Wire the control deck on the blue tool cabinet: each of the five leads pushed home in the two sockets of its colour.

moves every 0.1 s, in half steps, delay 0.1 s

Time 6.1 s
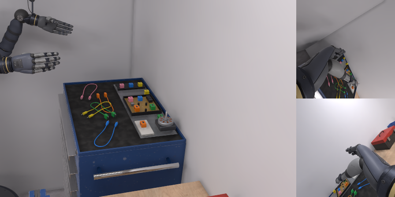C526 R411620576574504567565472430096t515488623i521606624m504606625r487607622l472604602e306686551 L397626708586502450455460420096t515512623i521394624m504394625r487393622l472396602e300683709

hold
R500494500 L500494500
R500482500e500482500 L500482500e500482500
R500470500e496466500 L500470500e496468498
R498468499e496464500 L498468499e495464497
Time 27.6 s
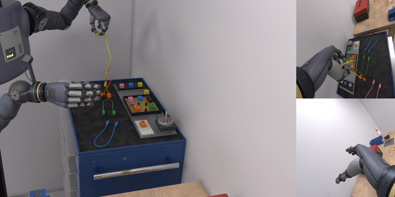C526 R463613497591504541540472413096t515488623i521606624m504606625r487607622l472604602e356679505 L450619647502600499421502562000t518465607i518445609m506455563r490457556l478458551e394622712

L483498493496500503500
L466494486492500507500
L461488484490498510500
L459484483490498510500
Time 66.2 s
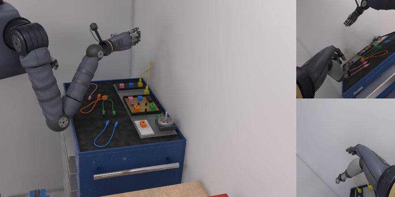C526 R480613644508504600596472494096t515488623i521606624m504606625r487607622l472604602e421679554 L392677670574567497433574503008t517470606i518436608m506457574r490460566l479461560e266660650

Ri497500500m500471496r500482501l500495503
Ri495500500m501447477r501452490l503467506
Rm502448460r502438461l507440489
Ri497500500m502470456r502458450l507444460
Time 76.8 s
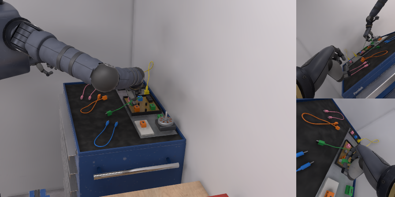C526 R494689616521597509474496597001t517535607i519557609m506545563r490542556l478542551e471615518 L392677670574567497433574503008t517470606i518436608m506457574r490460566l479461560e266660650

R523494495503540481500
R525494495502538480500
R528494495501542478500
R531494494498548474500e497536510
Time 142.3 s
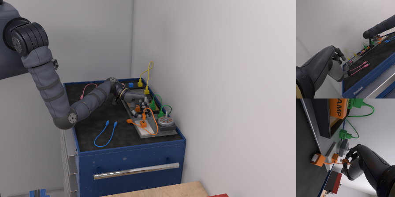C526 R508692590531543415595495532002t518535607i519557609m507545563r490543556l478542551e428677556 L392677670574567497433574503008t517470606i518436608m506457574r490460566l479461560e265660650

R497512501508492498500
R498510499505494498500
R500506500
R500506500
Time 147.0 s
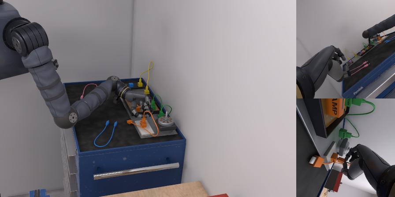C526 R508691590528544414596497529000t518535607i519555609m507544574r490540566l479539559e428677557 L392677670574567497433574503008t517470606i518436608m506457574r490460566l479461560e265660650

Rt501510493i502490493l501500497
Ri502491494m500500497r500500497
Rt501512494i502489494m500500497r500500497l501501497
Rm500500497r500500497
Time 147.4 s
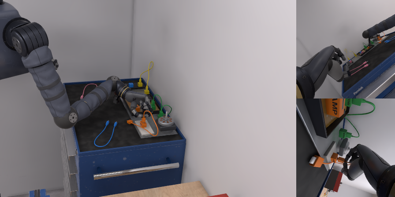C526 R508691589528544414596497529000t518535606i519553607m507544571r490540563l479539557e428677557 L392677670574567497433574503008t517470606i518436608m506457574r490460566l479461560e265660650

Rt501509496i501492496m500500497r500500497l500500498
R499504502500500500500t501509496i500491495m500500497r500500497l500500498
R497504501t500509495i499490494m500500497l500500498
Rm500500497r500501498l500501498
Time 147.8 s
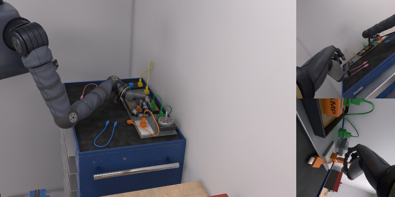C526 R508691589528544414596497529000t518537605i520553607m507544567r490540559l479540554e429677557 L392677670574567497433574503008t517470606i518436608m506457574r490460566l479461560e266660650

Rt501508496i502491495m500500497
Rt501510495i500490494r499501499l500501499
Rm500501498r499501499l500501499
Rt501509496i502491495
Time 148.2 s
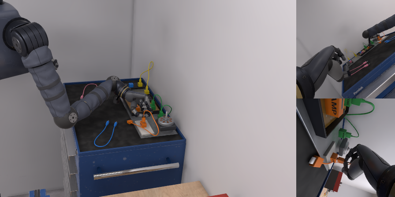C526 R508691590528544414596497529000t517537606i519552607m507544564r490541557l479541552e428677557 L392677670574567497433574503008t517470606i518436608m506457574r490460566l479461560e265660650

Rt501510495i501489494r500501499
Rt502512493i502487492r500502499
Rt503520487i504481486m500500501r500501500
Rt504522484i505479483
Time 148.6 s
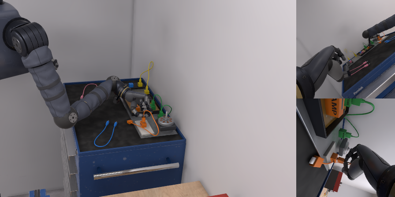C526 R508691590528544414596497529000t517537606i519552607m507545562r490542556l478542551e428677557 L392677670574567497433574503008t517470606i518436608m506457574r490460566l479461560e265660650

R500506500t504523484
R498510499r500501499
R498512499t504522485m500500499
R498516499
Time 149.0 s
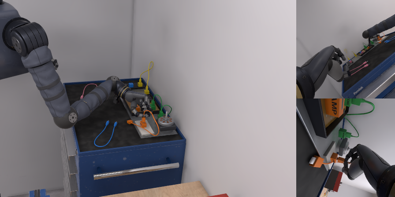C526 R508691589528544414596496529000t517538605i519552607m507545563r490543556l478542551e428677557 L392677670574567497433574504008t517470606i518436608m506457574r490460566l479461560e265660650

R498520499
R497522501
hold
R498514499
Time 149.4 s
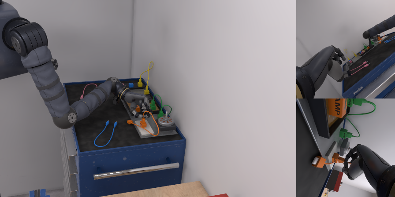C526 R508693589528544415596496529000t517539605i519552607m507545562r490543556l478542551e428677557 L392677670574567497433574503008t517470606i518436608m506457574r490460566l479461560e266660650

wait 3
R498510499t504520487i505481486m500500501r500499501
R500506500t502509495i502492494m500500504r500498503l500499501
R500504500t501497499i499506499m499499509r500499505l501498505
R500502500t501492501i499511500m499499506r500499506l501498508
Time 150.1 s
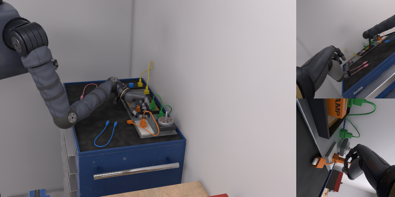C526 R508693590528544415596496529000t517538605i519552607m507545564r490542557l478541551e428677557 L392677670574567497433574503008t517470606i518436608m506457574r490460566l479461560e265660650

R500500500t501491502i499511501m500500504r500499504
Rt501492502i499508501m500500502r500500502
R503498499t500497501i499502501m500500502r500500502
Rt500501500m500500504r500500502
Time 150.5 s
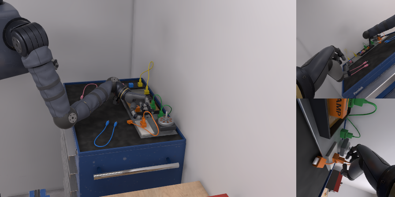C526 R508693590528544414596497529010t518530607i518564608m506544571r490541563l479539559e428677557 L392677670574567497433574503008t517470606i518436608m506457574r490460566l479461560e265660650

R500498500m500500502
Rm500500502r500499501
Rr500499501
hold
R499498502t499495500i499504500r500500501
R494488515
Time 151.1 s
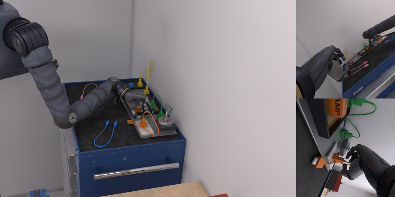C526 R508692590528544414596497529009t518531607i517564608m506544574r490540565l479539559e428677557 L392677670574567497433574503008t517470606i518436608m506457574r490460566l479461560e265660650

R491474529
R488462530506500501500i500501499
R486452526514498503500
R485448519526498507500e502498508
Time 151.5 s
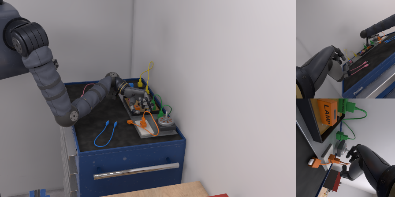C526 R506687594528546415595497529015t517526607i517568608m506544574r490540566l479539559e428677561 L392677670574567497433574503008t517470606i518436608m506457574r490460566l479461560e265660650

R485446515536496508500
R481442510544496510500
R471440512548496512500
R459454509551496512500
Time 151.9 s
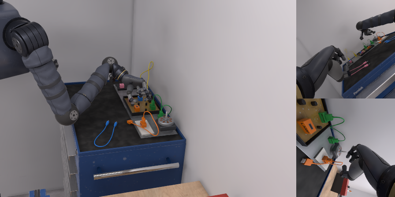C526 R502676599526568431595495531016t517526607i517568607m506544574r490540566l479539559e428677563 L392677670574567497433574503008t517470606i518436608m506457574r490460566l479461560e266660650

R451478506552494512500
R460518499552494512500e450516471
R474556493552496512500e456512426
R487572491551496514500e462506402
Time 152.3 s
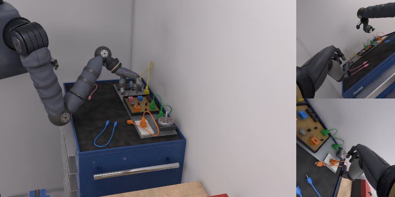C526 R493673601521591464594491533016t517526607i517568607m506544574r490540566l479539559e420679563 L392677671574567497433574503008t517470606i518436608m506457574r490460566l479461560e266660650

R495572493550496513500e463500405
R498566495544496510500e461496420
R499556497538496509500e470490429
R498544499526498507500e479490450
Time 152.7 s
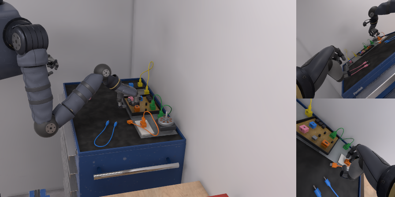C526 R491688601512599500594489532016t517526607i517568607m506544574r490540566l479539559e411680543 L392677670574567497433574504008t517470606i518436608m506457574r490460566l479461560e266660650

R498534499512498502500
R500524500506498501500
R500514500
R500506500
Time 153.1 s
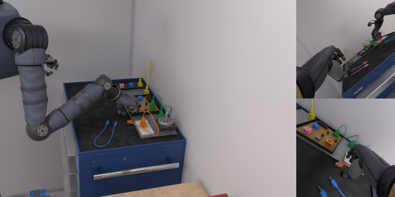C526 R490696601508599514594488532016t517526607i517568607m506544574r490540566l479539559e408678536 L392677670574567497433574503008t517470606i518436608m506457574r490460566l479461560e266660650

hold
hold
hold
hold
R504516502498500499500
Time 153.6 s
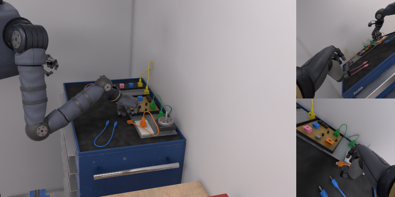C526 R490697601508599514594488532016t517526607i517568607m506544574r490540566l479539559e407678535 L392677670574567497433574503008t517470606i518436608m506457574r490460566l479461560e266660650

R505532503496498498500
R503538504495498497500
R503536504494498494500
R504530502496498495500
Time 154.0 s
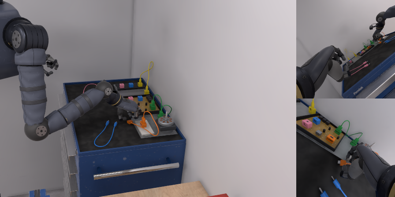C526 R491703602510599511593487533016t517526607i517568607m506544574r490540566l479539559e406679536 L392677670574567497433574503008t517470606i518436608m506457574r490460566l479461560e266660650

R502522501496498498500
R496512498
R492504493502498501500
R489500492505494503500
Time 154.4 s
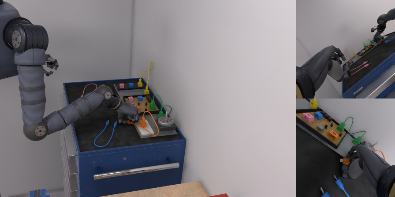C526 R491708602511599509593487535016t517526607i517568607m506544574r490540566l479539559e405679536 L392677670574567497433574503008t517470606i518436608m506457574r490460566l479461560e266660650

R489500492508492507500
R491500491510490507500
R494502490511488508500
R500502491515486510500
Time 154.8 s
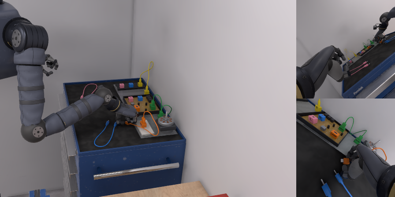C526 R489708600506599516591488541016t517526607i517569607m506544574r490540566l479539559e405677530 L392677670574567497433574503008t517470606i518436608m506457574r490460566l479461560e266660650

R505500491517486511500
R506500494i500499501
R504502497504498502500
hold
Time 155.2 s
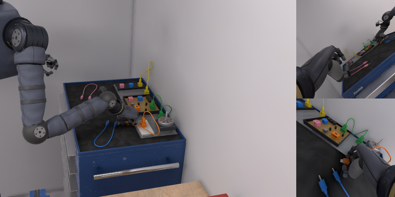C526 R489707600498597525588489547015t517526607i518567608m506544574r490540566l479539559e409674523 L392677670574567497433574503008t517470606i518436608m506457574r490460566l479461560e266660650

hold
R499504497499502502500i499501500
R495504497
R493502496
R493502496
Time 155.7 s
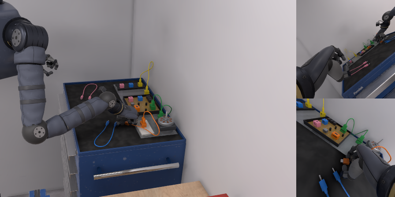C526 R488707600498597525588489547016t517526607i517569608m506544574r490540566l479539559e408674523 L392677670574567497433574503008t517470606i518436608m506457574r490460566l479461560e266660650

R497502496500498500500
R504502497500494500500
R509502496500494500500
R509502496501494503500i499500500
